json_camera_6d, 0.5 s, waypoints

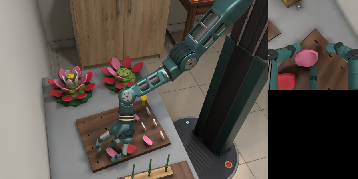R -104 248 1108, -52 76 39, -62 -65 44, 62, tips 0 -40 153, 35 20 152, -34 19 153. Base. Camera 1057, 3 -68 -74
{"arm": {"position": [-0.104, 0.248, 1.108], "rotation": [-0.592, 0.015, -0.806, -0.618, -0.650, 0.442], "gripper": 0.062, "thumb": [0.000, -0.040, 0.153], "index": [0.035, 0.020, 0.152], "middle": [-0.034, 0.019, 0.153]}, "base": [0.000, 0.000, 0.000]}

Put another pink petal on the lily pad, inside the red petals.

{"arm": {"position": [-0.104, 0.247, 1.109], "rotation": [-0.593, 0.015, -0.805, -0.617, -0.650, 0.443], "gripper": 0.052, "thumb": [0.000, -0.034, 0.153], "index": [0.031, 0.018, 0.152], "middle": [-0.029, 0.016, 0.153]}, "base": [0.000, 0.000, -0.001]}
